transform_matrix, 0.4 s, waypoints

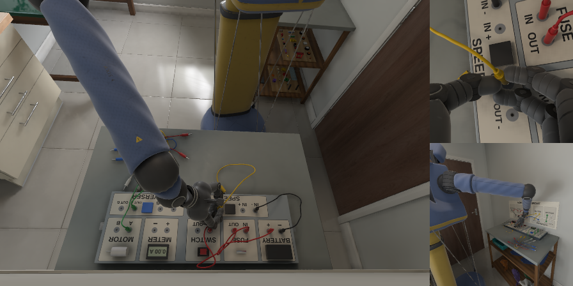R 789 -375 55, 2 52 -86, 90 -38 -21, 0, tips 0 -12 160, 15 11 162, -15 1 158. Base. Camera 961 -482 793, -49 17 -86, 21 97 8
matrix: 0.433 0.901 0.019 0.789 0.767 -0.380 0.517 -0.375 0.473 -0.210 -0.856 0.055; gripper: 0.000; thumb: 0.000 -0.012 0.160; index: 0.015 0.011 0.162; middle: -0.015 0.001 0.158
base: 0.000 0.000 0.000

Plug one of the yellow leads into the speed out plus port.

matrix: 0.453 0.891 0.015 0.790 0.786 -0.408 0.465 -0.380 0.421 -0.199 -0.885 0.053; thumb: 0.000 0.000 0.153; index: 0.015 0.000 0.156; middle: -0.015 -0.003 0.156
